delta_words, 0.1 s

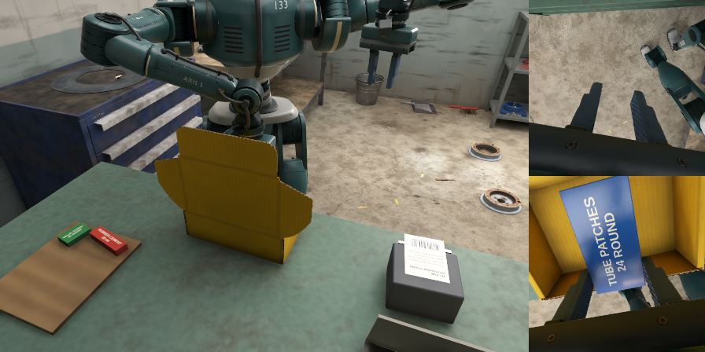R -36 477 710, -1 100 0, -92 -1 39, 57. L 273 280 839, 0 100 0, -79 0 61, 35. Base. Camera 592, 0 55 84, 100 0 0

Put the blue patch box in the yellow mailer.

R right 5 down 4 near 8 tipnear 1 close 10 L right 0 B500500500
